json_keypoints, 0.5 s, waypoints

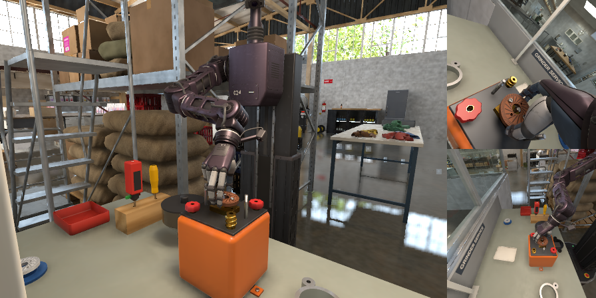R 489 186 205, 0 0 -100, 96 27 0, 57, tips 13 7 105, 19 79 106, 5 76 105, -8 33 49, -18 34 44. Base. Camera 904 507 409, -78 -60 -18, -61 79 0
{"arm": {"points": [488.5, 185.9, 325.1, 451.6, 175.4, 205.0, 526.0, 196.5, 205.2], "thumb": [13.2, 7.3, 104.7], "index": [19.3, 78.7, 106.5], "middle": [4.7, 75.8, 105.1], "ring": [-7.9, 33.5, 48.6], "little": [-17.8, 33.8, 43.7]}, "base": [0.0, 0.0, 0.000]}

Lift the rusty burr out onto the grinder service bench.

{"arm": {"points": [488.9, 186.1, 366.7, 458.9, 177.6, 246.6, 519.2, 194.1, 246.7], "thumb": [13.7, 23.3, 103.4], "index": [19.3, 75.3, 107.3], "middle": [5.1, 64.8, 103.7], "ring": [-8.4, 34.0, 47.9], "little": [-17.6, 33.9, 43.4]}}
